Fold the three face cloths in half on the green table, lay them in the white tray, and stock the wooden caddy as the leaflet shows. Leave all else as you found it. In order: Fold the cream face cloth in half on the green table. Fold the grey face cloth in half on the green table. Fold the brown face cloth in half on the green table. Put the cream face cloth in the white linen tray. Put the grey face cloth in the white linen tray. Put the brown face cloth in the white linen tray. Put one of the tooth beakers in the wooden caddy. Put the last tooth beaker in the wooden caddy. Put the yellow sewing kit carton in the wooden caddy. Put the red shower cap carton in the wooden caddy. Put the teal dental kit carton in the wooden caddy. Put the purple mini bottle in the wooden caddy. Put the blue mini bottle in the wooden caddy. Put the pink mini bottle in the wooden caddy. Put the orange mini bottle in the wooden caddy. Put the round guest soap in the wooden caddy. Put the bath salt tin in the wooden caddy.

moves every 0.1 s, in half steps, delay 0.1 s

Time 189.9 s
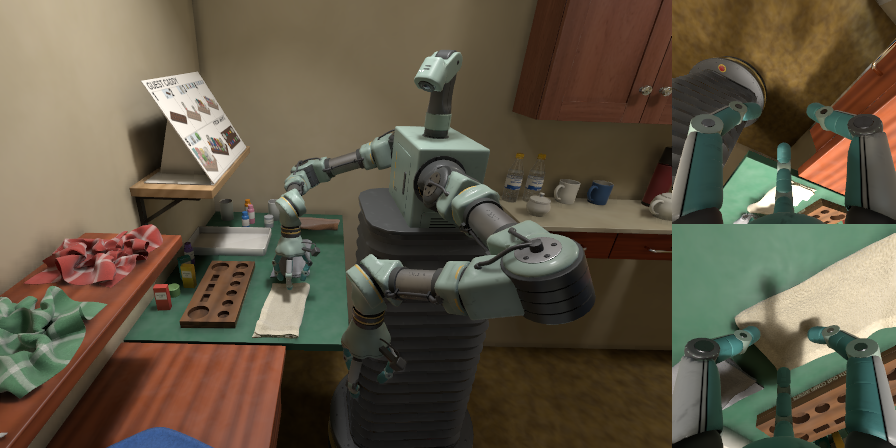C525 R474666497500599487414494449062t500461647i534520646m466519646e481604575 L524652392500600500457500410060t500538646i533481646m467481646e576563355

R503530504
R503522504498498499500
R503512504
hold
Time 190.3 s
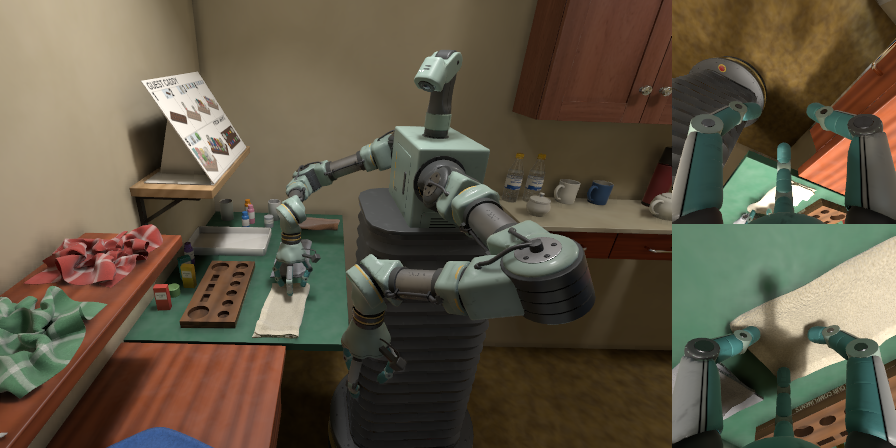C525 R475670498501599487414494449062t500461647i534520646m466519646e482607575 L524652392500600500457500410060t500538646i533481646m467481646e576563355

R502500501
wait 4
R504500502
R502504501
R502506501
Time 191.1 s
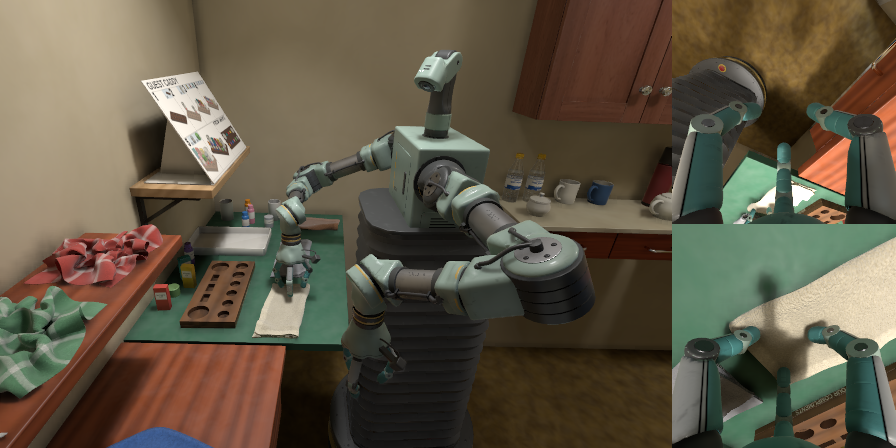C525 R475671498501599487414494449062t500461647i534520646m466519646e483608575 L524652392500600500457500410060t500538646i533481646m467481646e576563355

R502508501
R502506501
R502508501m500501500
hold
